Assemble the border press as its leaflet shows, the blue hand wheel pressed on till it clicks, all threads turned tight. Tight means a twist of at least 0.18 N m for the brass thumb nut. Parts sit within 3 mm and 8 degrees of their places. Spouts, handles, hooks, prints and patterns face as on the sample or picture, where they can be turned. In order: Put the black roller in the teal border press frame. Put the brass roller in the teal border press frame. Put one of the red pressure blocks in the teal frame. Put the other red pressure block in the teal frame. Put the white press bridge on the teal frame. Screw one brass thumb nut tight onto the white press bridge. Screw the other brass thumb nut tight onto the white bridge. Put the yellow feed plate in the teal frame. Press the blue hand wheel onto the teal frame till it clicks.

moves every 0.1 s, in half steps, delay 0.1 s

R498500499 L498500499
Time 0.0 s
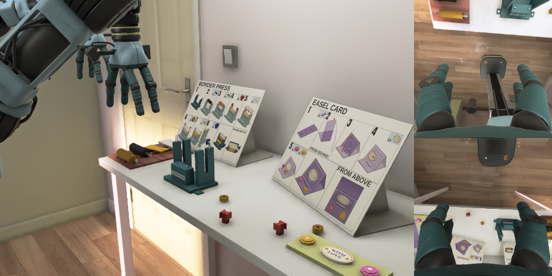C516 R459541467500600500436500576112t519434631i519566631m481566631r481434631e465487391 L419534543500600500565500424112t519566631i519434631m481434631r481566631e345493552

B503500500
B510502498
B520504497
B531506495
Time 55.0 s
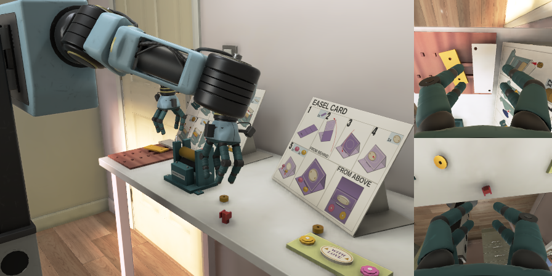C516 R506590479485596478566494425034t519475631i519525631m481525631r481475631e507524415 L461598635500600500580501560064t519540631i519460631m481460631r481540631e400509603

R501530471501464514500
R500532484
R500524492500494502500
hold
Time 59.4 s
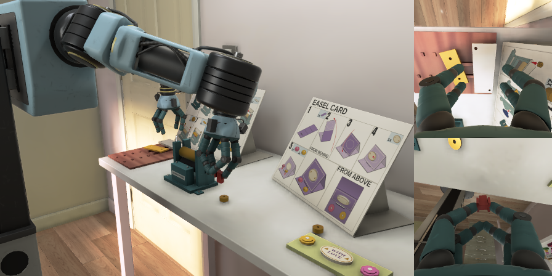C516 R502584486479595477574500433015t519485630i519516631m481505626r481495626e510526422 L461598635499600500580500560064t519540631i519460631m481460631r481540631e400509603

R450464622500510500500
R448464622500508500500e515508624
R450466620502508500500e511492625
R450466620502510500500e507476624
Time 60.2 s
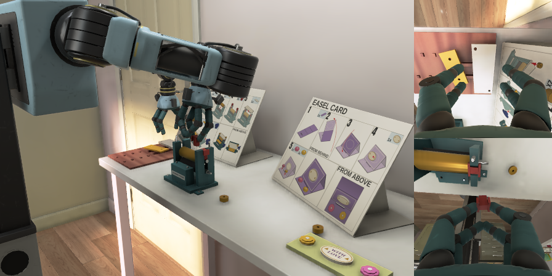C516 R487574525478595479567499426015t519485630i519516631m481505626r481495626e513524458 L461598635500600500580500560064t519540631i519460631m481460631r481540631e400509603

R452466619502510500500
R452468619502508500500
R455476615502508500500
R458488603502508500500
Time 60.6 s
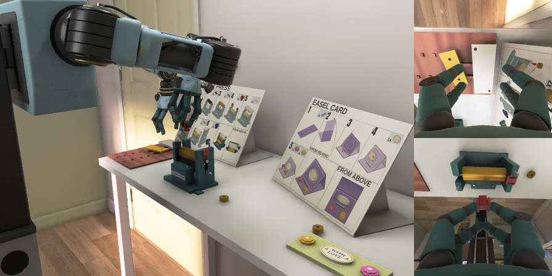C516 R478568548476595480563499422015t519485630i519516631m481505626r481495626e503520483 L461598635500600500580500560064t519540631i519460631m481460631r481540631e400509603

R471516571502508500500
R485540537504508499500
R497548511
R500544498
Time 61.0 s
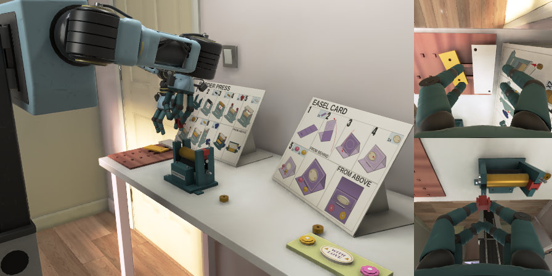C516 R474571557476595481560499420015t519485630i519516631m481505626r481495626e496519491 L461599635500600500580500560064t519540631i519460631m481460631r481540631e400509603

R501536496
R499530496t500527485i500458467
R500520498
hold
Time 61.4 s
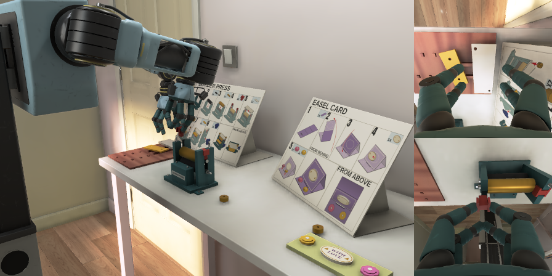C516 R474577557476595482559500419015t519485630i519516631m481505626r481495626e495522491 L461598635500600500580501560064t519540631i519460631m481460631r481540631e400509603

hold
hold
hold
hold
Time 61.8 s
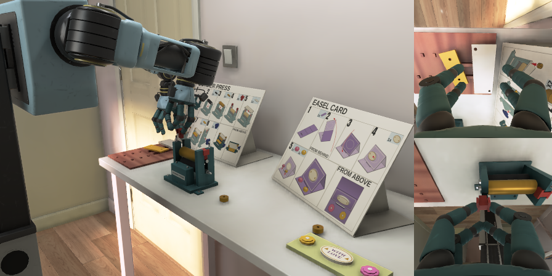C516 R474578558476595482559500419015t519485630i519516631m481505626r481495626e495523491 L461598635500600500580501560064t519540631i519460631m481460631r481540631e400509603

hold
hold
hold
R499498494
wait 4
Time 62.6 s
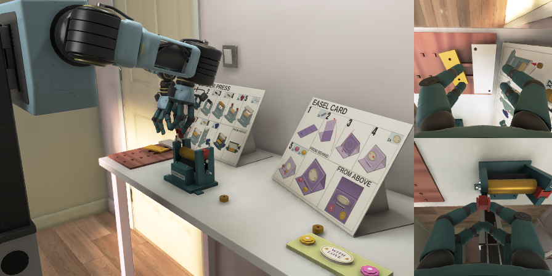C516 R474578557476595482559500419015t519485630i519516631m481505626r481495626e495523490 L461598635500600500580501560064t519540631i519460631m481460631r481540631e400509603

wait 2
R500500494500500502500
R504502491503498505500t500526486
R506506490506498507500
R506508490
R502510493503498503500
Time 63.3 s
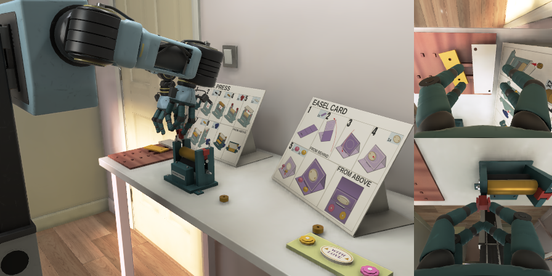C516 R475579556473595484560503420015t519485630i519516631m481505626r481495626e497524489 L461598635500600500580501560064t519540631i519460631m481460631r481540631e400509603

R499510496
R499512496
R499512496
R499512496
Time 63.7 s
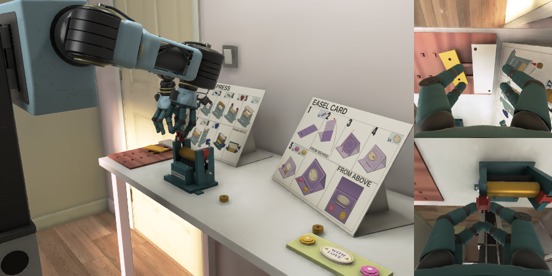C516 R475581556473595484560504420015t519485630i519516631m481505626r481495626e496525488 L461598635500600500580501560064t519540631i519460631m481460631r481540631e400509603

R500512498
R500512498
R500512498
R498512499
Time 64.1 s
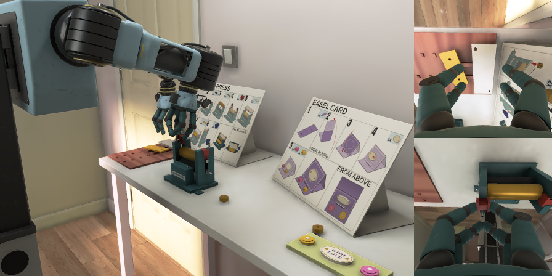C516 R475583556473595484560504420015t519485630i519516631m481505626r481495626e496526489 L461598635500600500580501560064t519540631i519460631m481460631r481540631e400509603

R498512499
R500510498500500498500
R499508496497500495500
R500506498492500494500i500457466
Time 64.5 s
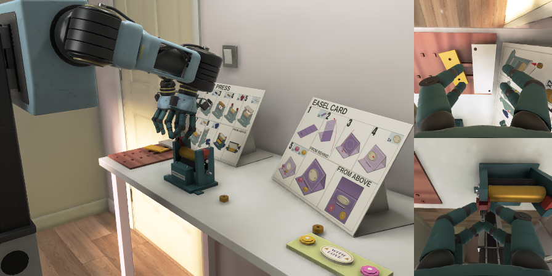C516 R475585557473595483560503420015t519485630i519516631m481505626r481495626e495526489 L461598635500600500580501560064t519540631i519460631m481460631r481540631e400509603

R498504499490500492500
R498506499492500494500
R498508499
R499508496
